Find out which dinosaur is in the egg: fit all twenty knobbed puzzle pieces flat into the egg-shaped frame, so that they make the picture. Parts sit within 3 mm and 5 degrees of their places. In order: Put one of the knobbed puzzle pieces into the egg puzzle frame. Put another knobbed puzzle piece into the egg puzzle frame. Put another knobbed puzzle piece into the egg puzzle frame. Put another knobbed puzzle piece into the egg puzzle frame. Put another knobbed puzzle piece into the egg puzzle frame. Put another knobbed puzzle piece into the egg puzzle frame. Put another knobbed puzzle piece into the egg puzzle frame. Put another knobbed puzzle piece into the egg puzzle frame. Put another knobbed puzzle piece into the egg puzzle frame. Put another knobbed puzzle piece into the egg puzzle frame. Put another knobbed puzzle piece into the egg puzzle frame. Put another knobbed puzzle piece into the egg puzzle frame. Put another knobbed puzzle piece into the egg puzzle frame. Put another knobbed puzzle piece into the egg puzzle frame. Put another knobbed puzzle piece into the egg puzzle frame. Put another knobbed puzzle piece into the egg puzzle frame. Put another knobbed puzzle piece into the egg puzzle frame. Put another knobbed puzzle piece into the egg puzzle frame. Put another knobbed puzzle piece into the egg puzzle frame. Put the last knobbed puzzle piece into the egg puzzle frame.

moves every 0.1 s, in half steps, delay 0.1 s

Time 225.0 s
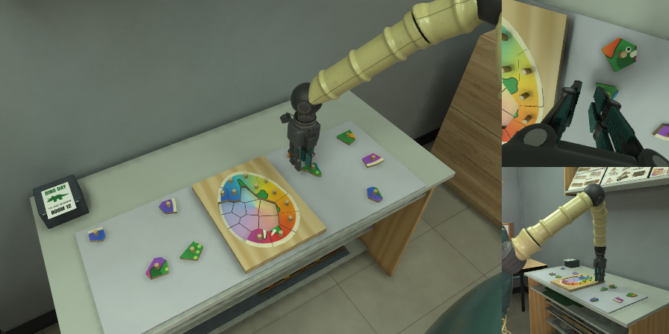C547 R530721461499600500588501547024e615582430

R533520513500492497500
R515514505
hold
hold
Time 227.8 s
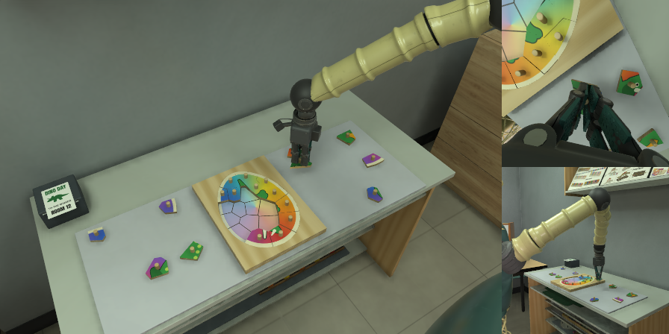C547 R526716458500600500528500596006e621589435

R437498465498402501500e471532518
R439500464498402501500e469532516
R436500463498402501500e465532515
R437500465500402500500e462530512
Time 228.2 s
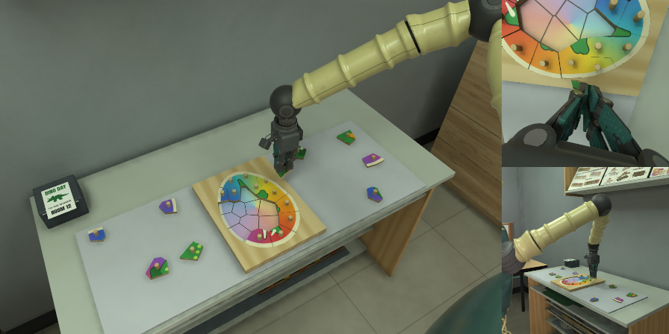C547 R512716450500600500456500590006e614595438

R437500465501402502500e461530510
R439502464498404501500e460530509
R440502465498404501500e457530509
R443506468498410501500e458530507
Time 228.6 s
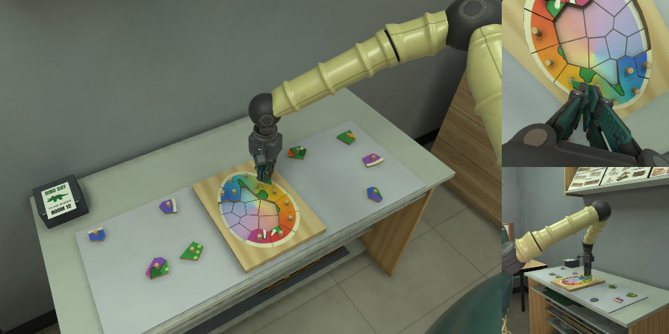C547 R499716443500600500407500537006e605602440

R451512471498422501500e461528505
R463516479500440500500e469526504
R477518486501460502500
R488518492500480503500
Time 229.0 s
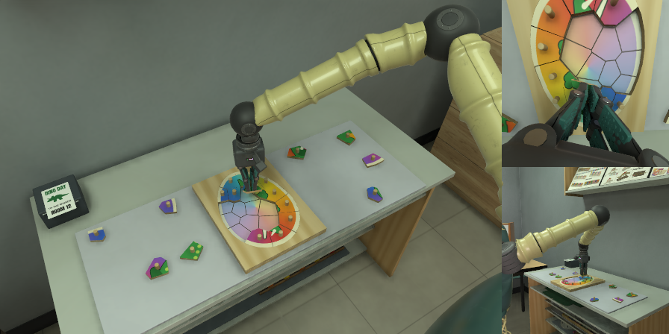C547 R488718437501600500402501479006e596608441

R496518495498492501500
R499514498500498500500
R500510500
R500504500
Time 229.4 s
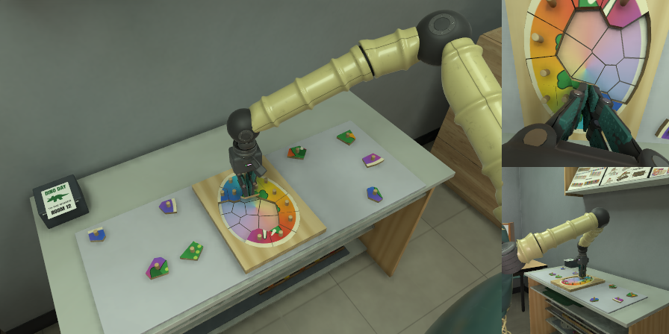C547 R487722435500600500405500470006e594611442

hold
R501500502
hold
hold
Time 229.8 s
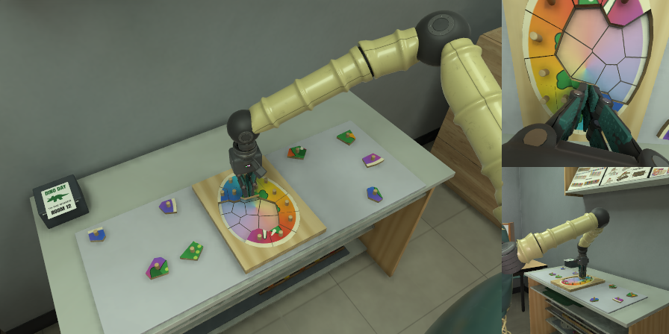C547 R487723436500600500405500470006e594611442

R500506500500504500500
R501514502500508500500
R501518502
R500518500
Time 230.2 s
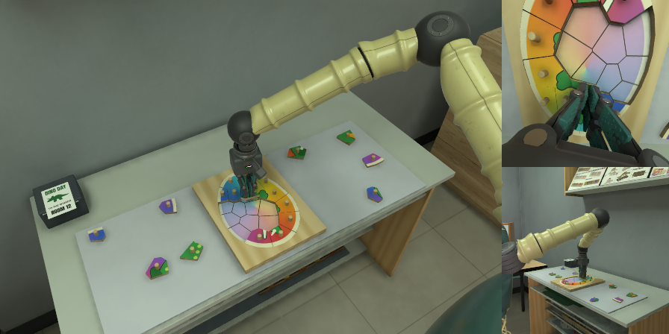C547 R487724436500600500404500473006e594611442

R500516503
R498510507
R500504506
hold
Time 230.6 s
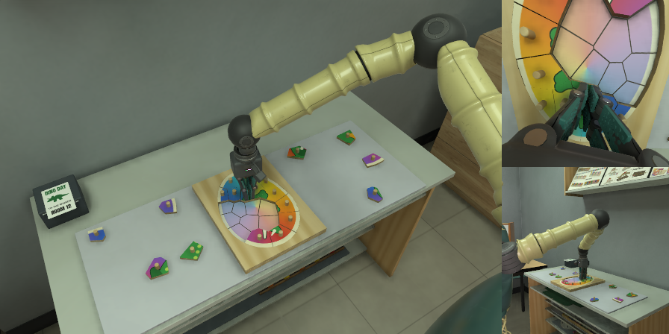C547 R487728437500600500404500474005e593613442

R499500498
hold
R499500498500500500509
hold
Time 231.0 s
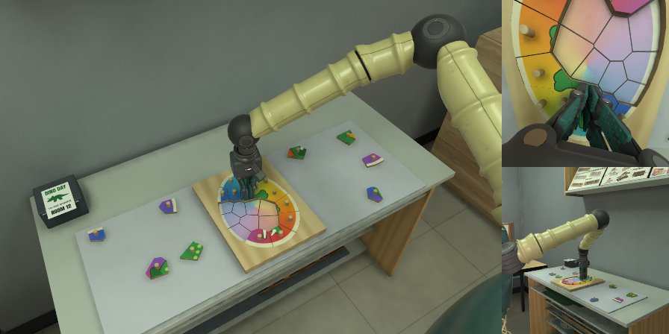C547 R487728437500600500404500474005e592613442

hold
hold
R500496500
R500480500e508496501
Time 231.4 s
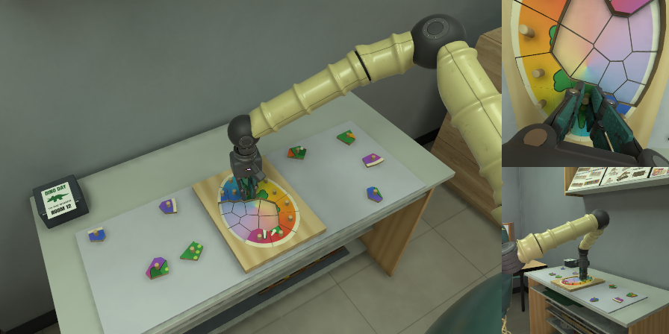C547 R487728437500600500404500474015e592613442

R500462500e516488500
R507460508500502500500
R516468518500506500509
R533478538500514500500
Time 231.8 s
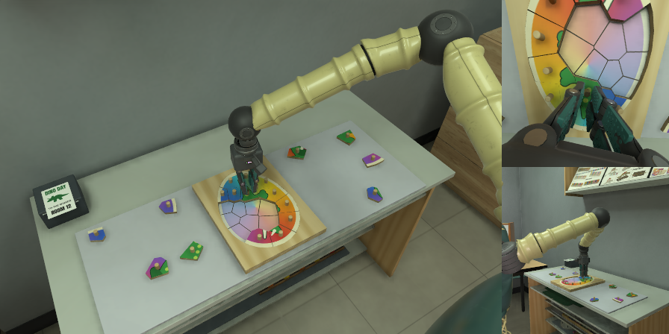C547 R488721438500600500403500475015e595611442

R549484556500520500500e556496509
R565490574500526500500e567502513
R574492584500530500500e574504512
R578494589500534500500e575504509
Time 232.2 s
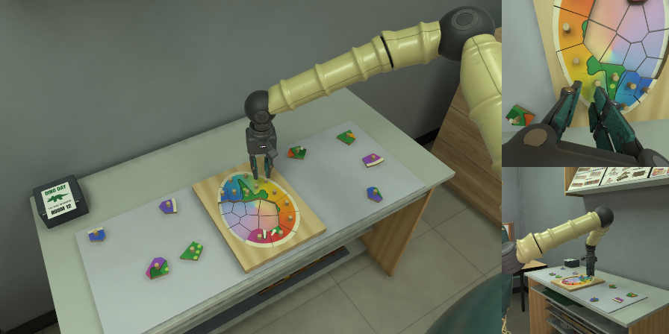C547 R499718452500600500400500491024e607609444

R579500590502534499500e569510509
R578510589502532499500e563514508
R578518589500532500500e558518508
R570522577500528500500e548518506
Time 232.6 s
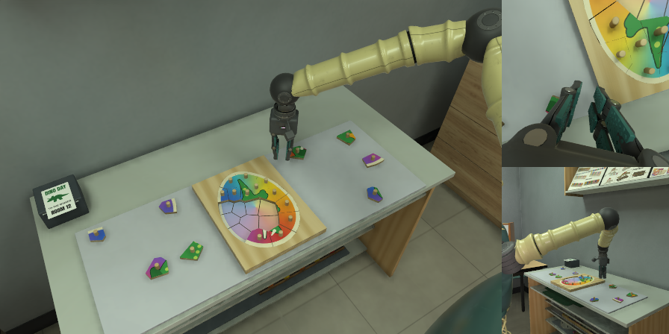C547 R516719472499600500401499516024e622612446

R557520565502524499500e537518505
R538522544502516499500
R522522526502508499500
R509514511502504499500
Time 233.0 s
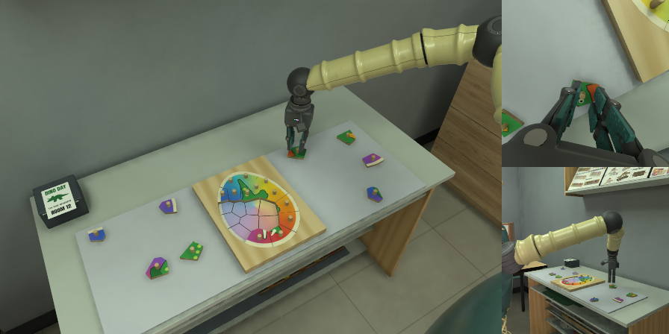C547 R528724484499600500405500531024e631616448

hold
hold
hold
hold
R499510498
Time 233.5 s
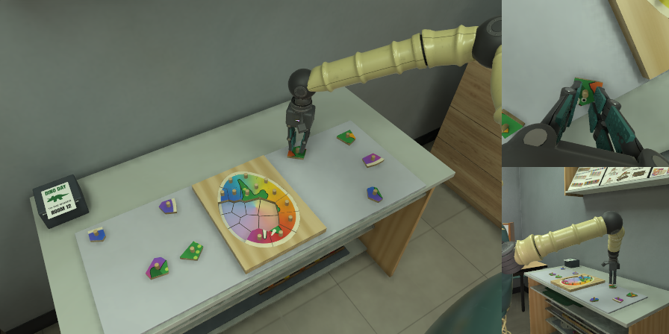C547 R528725485500600500405500532024e631616448

R499520498500500500496
R499524498
R500520497
R500512497
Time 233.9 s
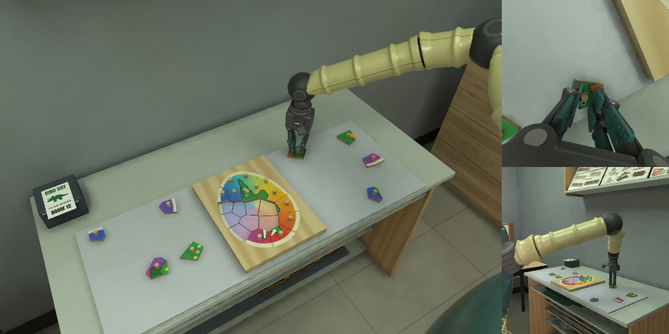C547 R528729485500600500405500532020e630618448

R499506498500500500487
hold
R500500500
hold
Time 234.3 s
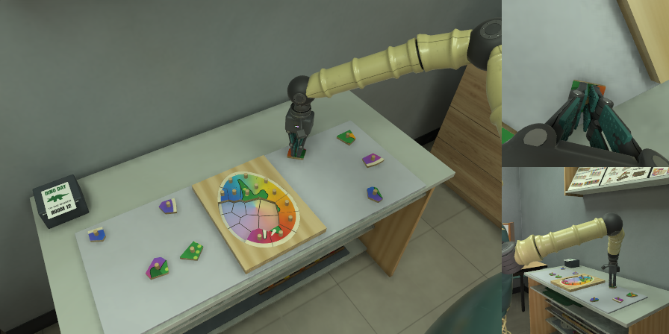C547 R528731485500600500405500532006e629618449

R500496500
R499478498
R499460498500502500500
R499450490500510500500e515482492
